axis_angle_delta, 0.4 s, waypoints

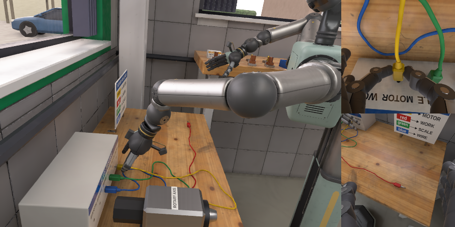R 456 -243 320, 60 55 -58, 73 -68 11, 126, tips 0 -75 145, 23 74 147, 0 74 147, -23 74 147. L 617 409 63, 42 10 -90, -30 95 -3, 12, tips 0 16 144, 23 -77 145, 0 -14 146, -23 -78 145. Base. Camera 261 1050 555, 29 -88 -37, -93 -34 9

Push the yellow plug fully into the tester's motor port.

right position: -0.1 -0.1 0.0; rotation: 0.14 -0.99 0.08 0.1
left position: 1.5 0.6 0.1; rotation: -0.62 -0.70 -0.35 0.2; gripper: 0.0; thumb: 0.0 -2.0 -1.0; index: 0.0 -0.1 0.0; middle: 0.0 3.2 -1.9; ring: 0.0 -0.1 0.0
base: 0.0 0.0 0.0
